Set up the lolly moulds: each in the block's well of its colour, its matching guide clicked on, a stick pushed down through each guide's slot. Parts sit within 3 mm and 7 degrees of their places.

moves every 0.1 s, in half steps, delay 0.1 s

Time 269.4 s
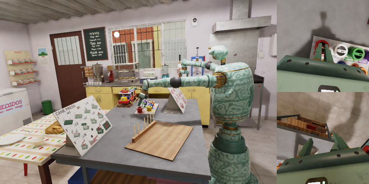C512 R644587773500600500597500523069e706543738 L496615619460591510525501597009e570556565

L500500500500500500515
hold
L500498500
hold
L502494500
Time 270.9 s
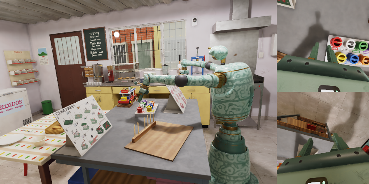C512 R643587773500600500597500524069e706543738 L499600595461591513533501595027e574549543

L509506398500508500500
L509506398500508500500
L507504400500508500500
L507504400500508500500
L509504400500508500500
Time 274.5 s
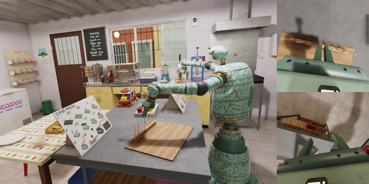C512 R643587773500600500597500523069e706543738 L505604527465591521551500586009e597558509

L500418556500496500500
L500444582500494498500
L497468598500492498500
Re500500502 L497486606500492500500e475482529
L499496606500494500500
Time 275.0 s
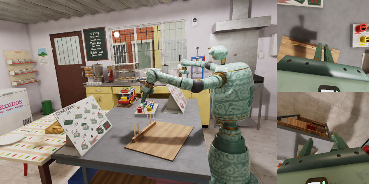C512 R643587773500600500597500523069e706543738 L505585544464591519547500588009e591555514

L501496606502494500500
L499498606502492500500
Re500500502 L499496608500492500500e466480553
L499496608500492500500
L499494606500492500500
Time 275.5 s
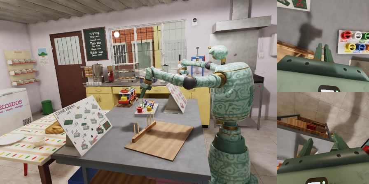C512 R643587773500600500597500524069e706543738 L503585574463591516540500592009e582550526

L499496606502494500500
L499496604502492500500
L499496606500492500500
L499496606500492500500
L499496606500492500500
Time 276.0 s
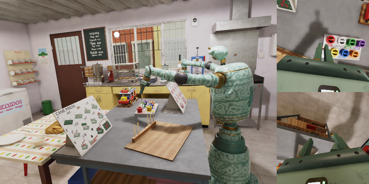C512 R643587773500600500597500523069e706543738 L502584603462592513533500594009e574545547

L499496604502494502500
L499500602502494502500e499486598
L499508598500492502500e505492606
L500516576500494502500
L501528538
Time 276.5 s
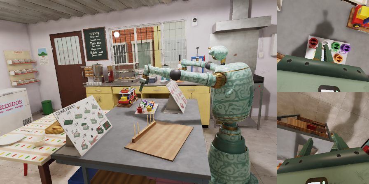C512 R643587773500600500597500524069e706543738 L501584632461591510526500597009e572542575

L500524508
L500512498
hold
hold
hold
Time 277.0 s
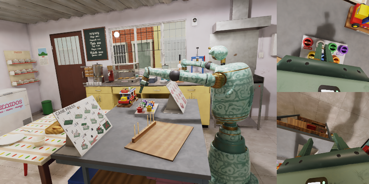C512 R643587773500600500597500524069e706543738 L501589638460591510525500597009e572545580

hold
hold
L500498496
hold
hold
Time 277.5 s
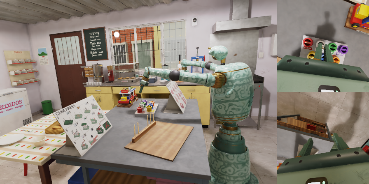C512 R643587773500600500597500523069e706543738 L501589637460591510525500597009e572545579

hold
L500504500502496500500
L500512500
L500518500502498500500
L500520498
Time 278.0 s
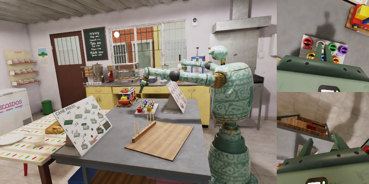C512 R643587773500600500597500523069e706543738 L501590637460591510523499597009e572545579

L502518498
L502516500
L502516500
L500516500
L500510500
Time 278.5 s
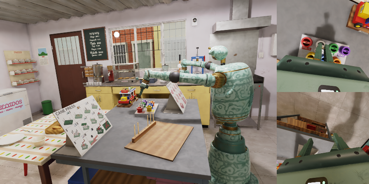C512 R643587773500600500597500523069e706543738 L501596637460591511523498597009e572548578

L502504500
hold
hold
L500518498
L500536498
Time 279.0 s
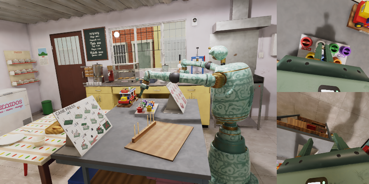C512 R643587773500600500597500523069e706543738 L501597637460591511523498597009e572548578

L500554498
L500564498
L500562498
L500556498498498498500
L500544498
